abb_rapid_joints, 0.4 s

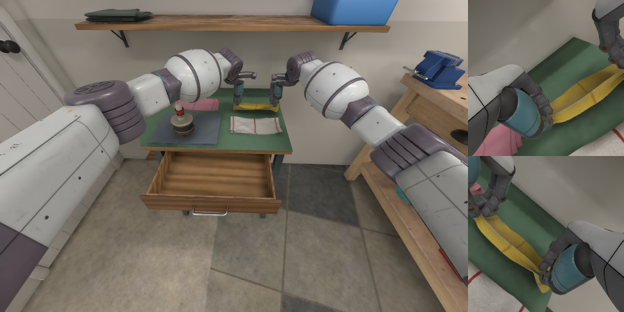R joints 107 25 -58 57 52 -61 16, 1057 -177 808, 5 1 -100, 98 20 5, 0, tips 22 51 151, 30 68 154, 7 66 152. L joints 119 13 -84 50 58 -55 38, 1068 12 809, 6 0 -100, -99 11 -6, 0, tips 22 -50 152, 30 -69 154, 6 -68 153. Torso joints 289. Base. Head 2 46. Camera 256 3 1239, 69 2 -72, 3 -100 0
T_ROB_R: MoveAbsJ [106.9,24.6,-58.3,57.2,52.2,-60.7,16.1], vmax, fine, tool0;
T_ROB_R: g_MoveTo 0.0;
T_ROB_R: Set_thumb [21.9,51.5,151.2];
T_ROB_R: Set_index [30.0,68.1,153.8];
T_ROB_R: Set_middle [6.6,66.0,151.7];
T_ROB_L: MoveAbsJ [118.6,12.7,-84.4,49.9,58.3,-55.1,38.0], vmax, fine, tool0;
T_ROB_L: g_MoveTo 0.0;
T_ROB_L: Set_thumb [22.2,-49.8,151.7];
T_ROB_L: Set_index [29.7,-69.3,153.7];
T_ROB_L: Set_middle [5.7,-68.4,152.9];
Set_torso [288.8];
Set_base [0.0,0.0,0.0];
Set_head [2.0,46.0];

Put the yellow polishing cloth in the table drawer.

T_ROB_R: MoveAbsJ [109.9,24.0,-57.8,56.2,53.4,-63.2,15.1], vmax, fine, tool0;
T_ROB_R: Set_thumb [24.1,67.9,144.6];
T_ROB_R: Set_index [29.5,55.6,148.8];
T_ROB_R: Set_middle [6.7,63.9,150.7];
T_ROB_L: MoveAbsJ [121.7,12.5,-84.6,49.2,61.0,-56.9,36.6], vmax, fine, tool0;
T_ROB_L: Set_thumb [24.0,-67.6,144.9];
T_ROB_L: Set_index [29.1,-56.7,148.9];
T_ROB_L: Set_middle [6.0,-63.8,150.9];
Set_base [-0.2,0.0,0.0];
